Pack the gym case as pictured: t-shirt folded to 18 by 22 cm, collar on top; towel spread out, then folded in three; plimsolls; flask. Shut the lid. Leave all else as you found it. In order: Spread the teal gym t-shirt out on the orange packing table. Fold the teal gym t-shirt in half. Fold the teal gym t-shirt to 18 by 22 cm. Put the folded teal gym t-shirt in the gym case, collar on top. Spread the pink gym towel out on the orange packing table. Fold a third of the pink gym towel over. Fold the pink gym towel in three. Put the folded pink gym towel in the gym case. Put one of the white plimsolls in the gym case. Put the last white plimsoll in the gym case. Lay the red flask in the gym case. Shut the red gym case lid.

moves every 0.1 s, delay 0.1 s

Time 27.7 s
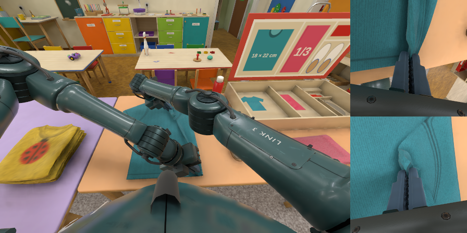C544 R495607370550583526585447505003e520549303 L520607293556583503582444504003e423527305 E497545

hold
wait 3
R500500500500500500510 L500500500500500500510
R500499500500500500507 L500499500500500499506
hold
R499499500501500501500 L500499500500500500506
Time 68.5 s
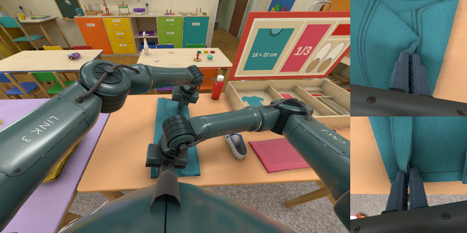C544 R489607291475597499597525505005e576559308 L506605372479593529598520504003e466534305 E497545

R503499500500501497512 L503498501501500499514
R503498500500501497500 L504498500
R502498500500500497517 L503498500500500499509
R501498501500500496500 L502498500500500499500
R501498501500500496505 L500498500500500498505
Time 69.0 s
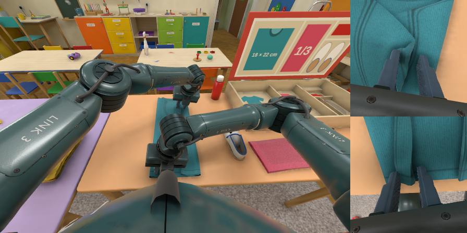C544 R490606291480598499598520505026e574558309 L508605372480593530598519505026e466534305 E497545

R501497500500500495500 L499499500501500496500
R500497500500500493505 L499498500501500493504
R499497500500500492500 L497498500500500492500
R498497500501500492504 L497499500500500492505e478498504
R499497500501500492500 L497499500500500492500
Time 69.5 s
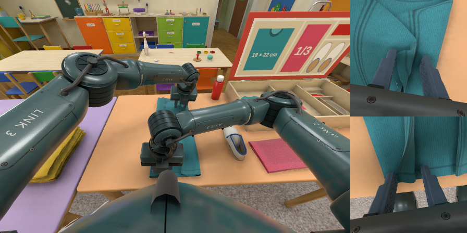C544 R490605291492600499600508505039e568555311 L507604372490595531600509505039e460531307 E497545

R499498500500500493500 L498499499500500492500
R500501500500500494500 L500501500500500494500
R501503500500500496500 L501503500500500496500
R501504500500500497500 L501505500500500497500
R501504500500500497500 L501504500500500497500
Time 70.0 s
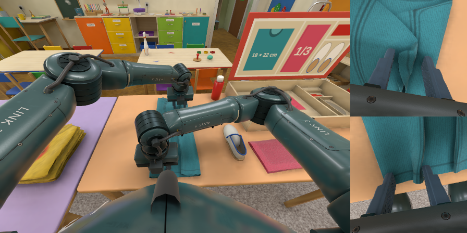C544 R490605291503600500600497505040e561553312 L506604372501595531600498505040e452531308 E497545

R502503500500500497500 L503503500500500497500
R504501500 L505501500
R507500500501500499500 L509500501500500499500
R510500500 L513500501
R511500501500500499500 L514500501501500499500
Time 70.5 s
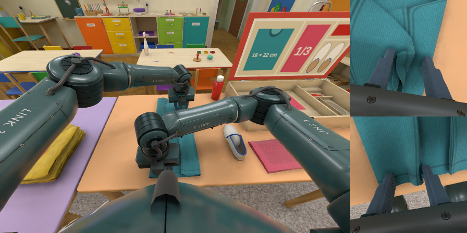C544 R492606291506600500600494505040e561552312 L509606372504595531600494505040e452532308 E497545

R512500501500500498500 L515500500
R512500500 L515500500500500498500
R511500500500500499500 L514500501
R509500501 L512500501
R508499501 L510500500
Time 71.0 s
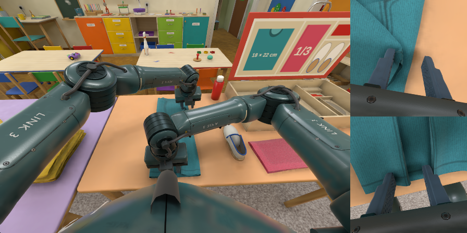C544 R498606291509600501600491505040e566552312 L517606372506595531600492505040e458535307 E497545

R507499500 L510499500
R507499500 L509499501
R507499500 L509499500
R506499500 L507499500
R504497501500500501500 L505497501500500501500
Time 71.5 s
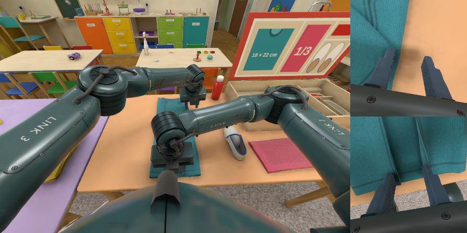C544 R502605291509600500600491505040e570551311 L522605372506595531600492505040e464536306 E497545

R503494501500500502500 L504494501500500502500
R503490500500500503500 L504490500500500503500
R503486500499500503500 L503486500500500503500
R502483500499500503500 L502483500500500503500
R502480500500500503500 L501480500500500503500
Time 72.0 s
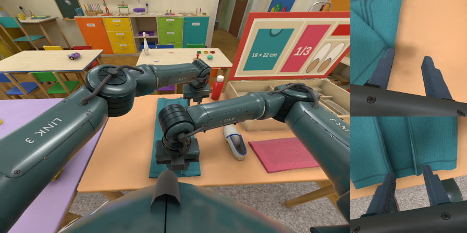C544 R504600291504600500600496505040e574549311 L524600373502595531600496505040e469535304 E497545

R502478500 L501477500500500503500
R501478500500500502500 L501478500500500503500
R499486500500500502500 L500486500
hold
hold
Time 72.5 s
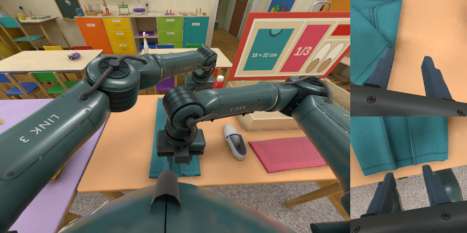C544 R504591291500600500600500505040e577545311 L525590373498595531600500505040e473531303 E497545

R500500500
B501500500
B509498500
B522494501
B532491501
B531492501
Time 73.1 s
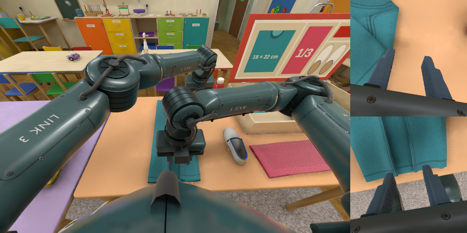C544 R504591291500600500600500504040e576545309 L525590373498595531600500505040e472531301 E497545

B519495501
hold
hold
hold
hold
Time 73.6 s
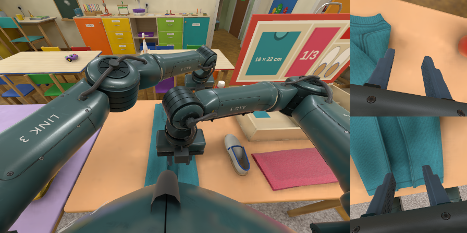C544 R504591291500600500600500504040e577545311 L525590373498595531600500505040e473531303 E497545

hold
R501500500 L499500500
R504498502500502500500 L494499498499498499500
R508497504500504501500 L489497497499496498500
R510496505500505501500 L485496496499495498500
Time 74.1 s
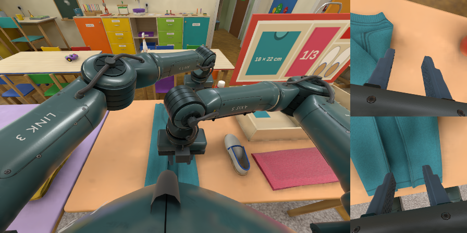C544 R506590292500600500600500503040e577544311 L523590372499595530600499507040e471530303 E497545

R511496505499505501500 L485497496499496498500
R512496506499505501500 L484497496498495498500
R512496507500506501500 L483497495498494498500
R512495508500506501500 L482497495498494497500
R513495509500507501500 L480496496498494497500
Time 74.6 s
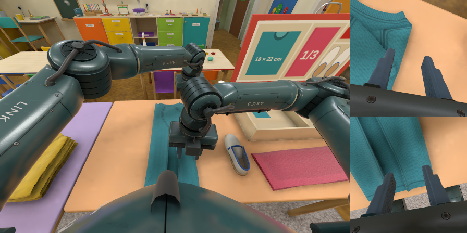C544 R512588295498600500600502492040e586544308 L514589370500596528599496517040e459525306 E497545

R515495510499507501500 L479496495498493497500
R516495510499508501500 L478497494498492497500
R516495512500509501500 L476497495498492496500
R516495514500510501497 L475496495497491496497
R516494515499510501500 L475496495497490496500
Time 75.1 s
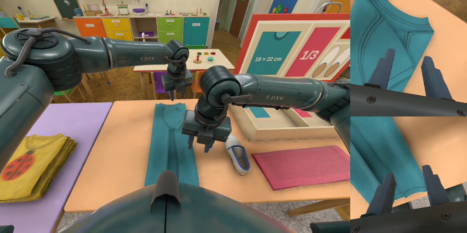C544 R520585301495600499597504477040e596543303 L502586367503597525595490530040e445521307 E497545

R516495517499511502500 L476497495497489496500
R514496518499512502500 L477498495496489495500
R512496520499513502500 L478498496496488494500
R508497521500513502500 L481498497496487494500
R505498522500514502500 L484498497496487495500
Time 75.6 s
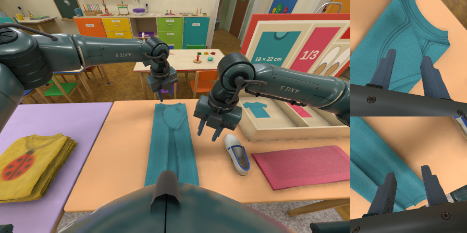C544 R528583311491600499590507456037e605542298 L490585365507598520585484551037e431520306 E497545

R502500524498515503500 L488500498496487495500
R498501527497515503500 L490501500494485494500
R495502531497515503500 L492503502493485494500
R494503535497517504500 L492504503493484494500
R494504537497517504500 L493506505494484494500
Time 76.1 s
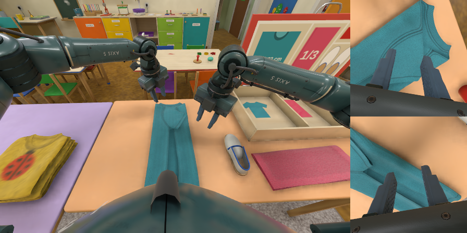C544 R527583325485599498573509433037e604543298 L484585365513598513566482573037e425521305 E497545

R493505539497516504500 L493507506494484494500
R492506541497516505500 L494507507493485494500
R492506540497516504500 L495508508493485494500
R492507538497516504500 L497508508494485494500e503507502
R491507536497516504500 L497508507494485494500
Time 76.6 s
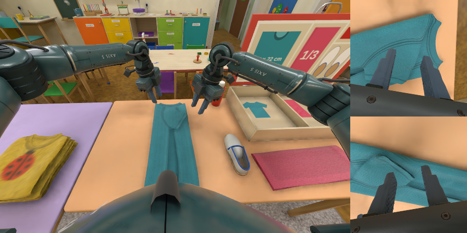C544 R523586347477597497548508413037e596545303 L480589368522597505539486591037e424526305 E497545

R492507532497515504500 L497508507494485495500
R492507529497515504500 L498507506494486495500
R493508525498513503500 L500507505495488495500
R494507520498511502500 L500506504496490496500
R494507516498508502500 L501506503497493498500
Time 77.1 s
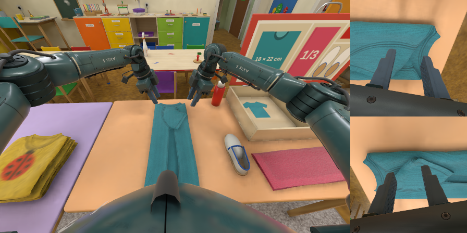C544 R519590363470595498523505403037e586547308 L479593371530595502514494599037e425531306 E497545

R494507514499505501500 L501505503498495499500
R494507513499504501500 L500505502499496499500
R493507511499504501500 L499505502499496499500
R493508509499503501500 L500505502499496499500
R494508508500503500500 L501504502499497499500
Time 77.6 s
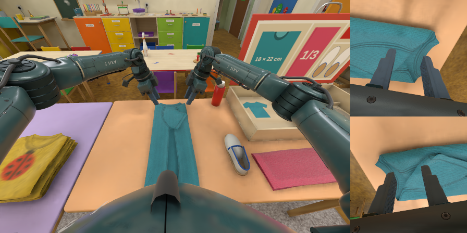C544 R515594370467594498513502401037e579548310 L480596373532595501504497600037e426533307 E497545

R495507507500503500500 L501504501499497499500
R494506506499503500500 L501503501
R495505505499503501500 L500503501499498500500
R495505504 L500503501499498500500
R496505504500502500500 L501503500499498499500
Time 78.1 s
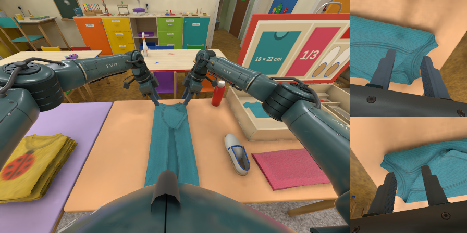C544 R512597373466594498508501400037e573549311 L480598373533594501499499600037e427535307 E497545

R496505504499502500500 L501503501500498499500
R496505503499502500500 L500503501500498500500
R497504502499502501500 L500503500499498500500
R498503501 L501501500
hold
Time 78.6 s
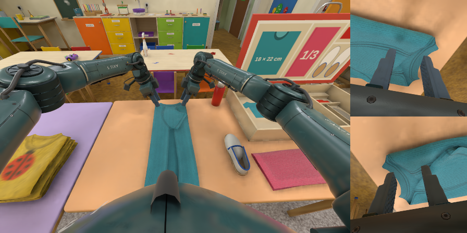C544 R511600375466594498504500400037e569550312 L480600373534594501496500600037e428536307 E497545

hold
hold
R500501500 L500502500
R500503500 L500504500
R500507499501500499500 L499508500
R500510498 L499510500
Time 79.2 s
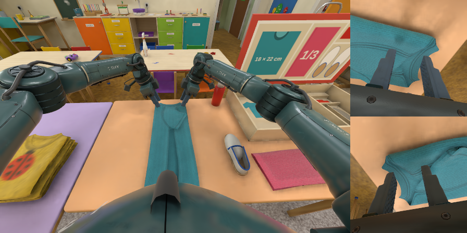C544 R510601375466594498504500400037e569550312 L480601373534594501496500600037e428536307 E497545

R500511497 L499511500
R500511498 L499511500501500500500
R500508498 L500509500
R500505499500500500497 L500505500
R501502500500500500496 L500502501500500500497
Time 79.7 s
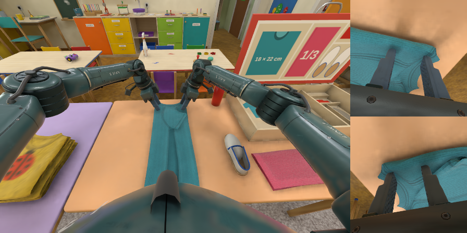C544 R510606374466594499504500400037e570553311 L480606373534594502496499600037e428539307 E497545

L500501500500500500509
R500500500500500500503 L500500500
hold
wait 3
R500501500 L500501500
R500502500 L500502500
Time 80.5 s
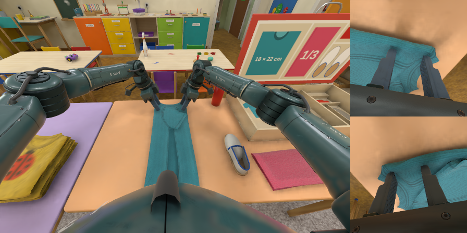C544 R510606374466594499504500400036e570553311 L480606374534594502496499600036e428539307 E497545

R500503500 L500503500
R500503500 L500504500
R500503500 L500504500
R500504500 L500504500
R500504500 L500504500
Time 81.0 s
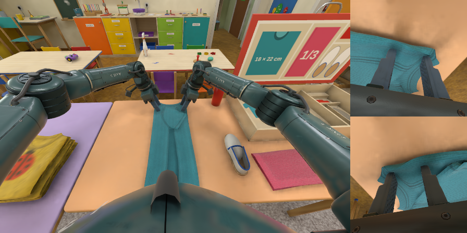C544 R510607374466594499504501400036e570554311 L480608374534594502496499600036e428540307 E497545

R500504500 L500504500
L500504500
hold
R500504499500500500494 L500505499500500500494
R500505498 L500504498
R500504497500500500490 L499504497499500500493
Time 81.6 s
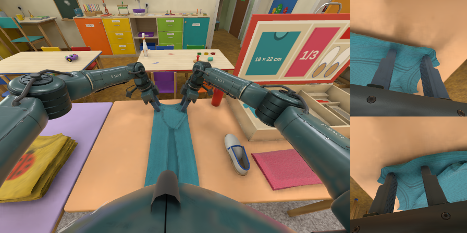C544 R510608374466594499504501400033e570554311 L480608374534594502496499600031e428541307 E497545

R500504497 L500504497
R501505497500500499495 L500504497500500500494
R501505496 L499504496
R501504497499500500494 L499504496500500500494
R501504496499500500500 L499505496
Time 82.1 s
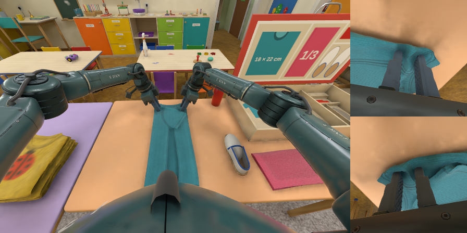C544 R510608372466594500505501400019e572554311 L480608372535594502496499600019e426540307 E497545

R501505496500500500493 L499505496499500501493
R500504495500500500493 L500504495499500501493
R501504497 L500505496
R500505498
R500505498499500499500
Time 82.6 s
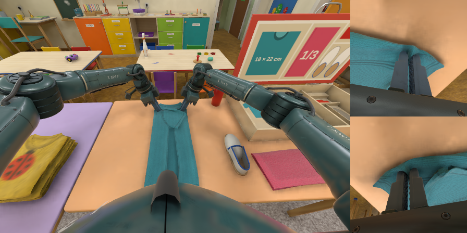C544 R510608370466594500504501400005e574555310 L480608370534594502496499600004e424540306 E497545

R500505499499500499490
R500504499
hold
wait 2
R501504501499500500510 L499504500499500500504
R501504502499500500511 L499504502499500500511
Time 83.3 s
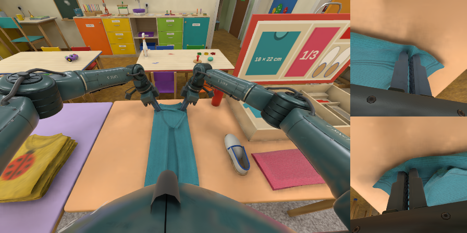C544 R510608370466594500504501400004e574555310 L480608370534594503496499600004e424539306 E497545

R500504503 L499504503
R500504503499500500508 L499504503499500501508
R500504504 L499504504
R500504503500500499508 L500504503499500500507
R500503504500500499500 L499503504
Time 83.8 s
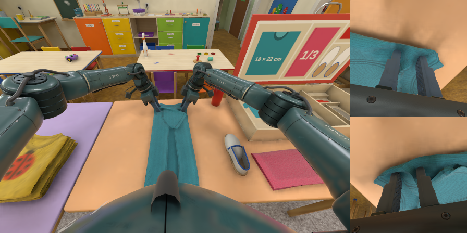C544 R510608372465594498504500400023e572555311 L480608372534594502496500600023e426540307 E497545

R500503503499500500508 L499503503499500500508
R500503504 L500502504
R500502503 L500502504
R500500504 L500500504
R499498504500500501500 L500497503500500499500
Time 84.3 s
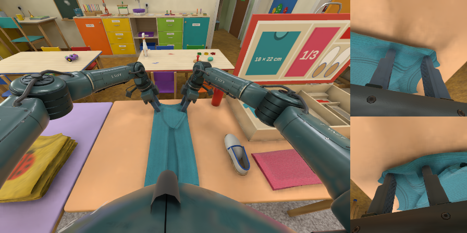C544 R510608373466594498504499400038e569554311 L480608374534594501496501600037e429541307 E497545

R498495503499500502500 L500494504
R499493503 L500493504499500498500
R499493503499500501500 L502493503
R499496504499500502500 L502496503499499499500
R497498505 L503497506499499498500
